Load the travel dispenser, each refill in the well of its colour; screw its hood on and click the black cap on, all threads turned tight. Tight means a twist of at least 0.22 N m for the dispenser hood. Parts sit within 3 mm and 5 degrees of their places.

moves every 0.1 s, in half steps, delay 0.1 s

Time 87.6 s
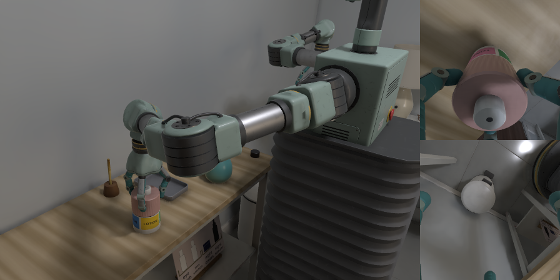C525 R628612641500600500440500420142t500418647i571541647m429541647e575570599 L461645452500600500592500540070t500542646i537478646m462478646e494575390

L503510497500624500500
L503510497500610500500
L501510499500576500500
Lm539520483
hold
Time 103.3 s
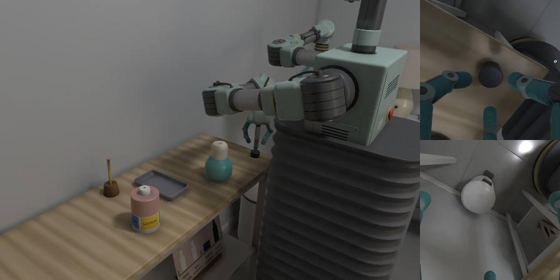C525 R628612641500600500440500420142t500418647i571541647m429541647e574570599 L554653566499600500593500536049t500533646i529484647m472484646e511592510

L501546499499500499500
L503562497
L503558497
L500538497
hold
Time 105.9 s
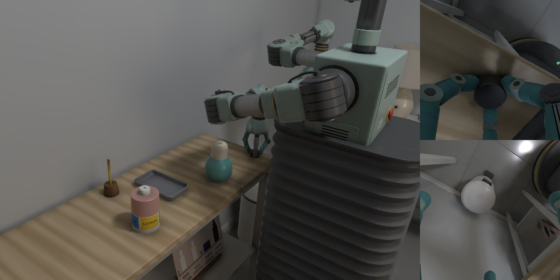C525 R628612641500600500440500420142t500418647i571541647m429541647e574570599 L554664566500600500593500536032t500524646i521488646m478488646e514598509

L491402486500490500500
L481372474500482500500
L465356453500476500500
L449354432500472500500t500489495i485509493m515508493
L430368408500470500500t500487495i483510492m517509492e418426432
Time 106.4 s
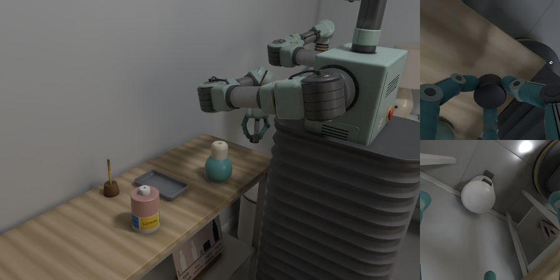C525 R628612641500600500440500420142t500418647i571541647m429541647e574570599 L550644562500600500589500545032t500524646i521488646m478488646e508588508

L416384391500468500500t500485493i481511490m519510490e413440411
L405406379500466500500i480511490m520511490e411454390
L398424369500466500500e412466369
L392442364500464500500e419474353
L390456361499464501500e427480342
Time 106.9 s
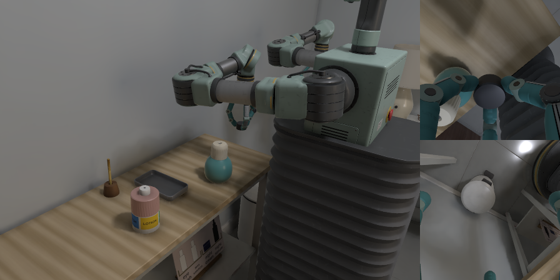C525 R628612641500600500440500420142t500418647i571541647m429541647e574570599 L533623540500600501577499563032t500523646i521488646m479488646e490576489

L389468358497462500500e440486334
L391478357497462500500
L388484357499462499500
L388490357500462500500t500488495i483510492m517509492
L388498357500462500500t500490497i486508494m514507494
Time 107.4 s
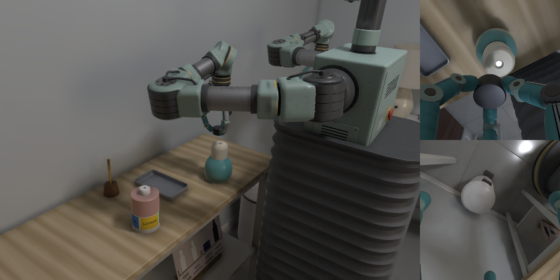C525 R628612641500600500440500420142t500418647i571541647m429541647e575570600 L510618513500600500559499581032t500523646i521488646m479488646e478573456

L388504357499464501500
L388510357499464501500t500490496e526500323
L388514357499466501500
L389520358500466500500
L389524358500468500500
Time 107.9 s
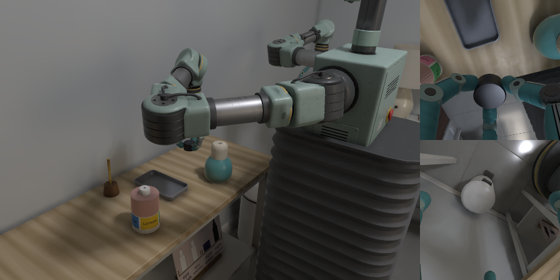C525 R628612641500600500440500420142t500418647i571541647m429541647e575570600 L487620485500600501537499593032t500524646i521488646m479487646e480572419

L392528364499470501500
L401530372499474501500
L419532394499480501500t500489495i484508492m514509493
L439530419499484501500
L464520451t500490496i485508493m513508494
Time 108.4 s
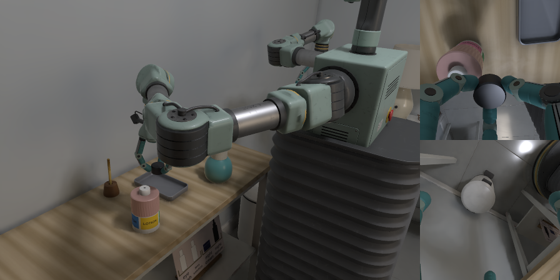C525 R628612641500600500440500420142t500418647i571541647m429541647e575570600 L468626460501600501519499598032t500523646i521488646m479488646e490572395

L482510475
Lm514507494
hold
hold
hold
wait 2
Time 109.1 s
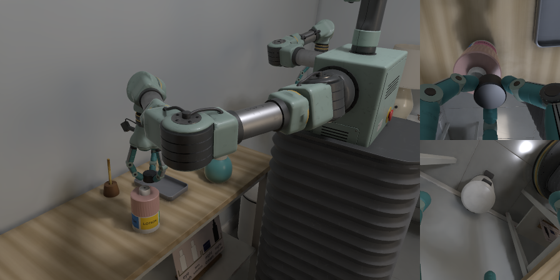C525 R628612641500600500440500420142t500418647i571541647m429541647e575570599 L464628456500600500516500599032t500524646i521488646m478488646e493572391

L506496503
hold
L504496504
hold
hold
hold
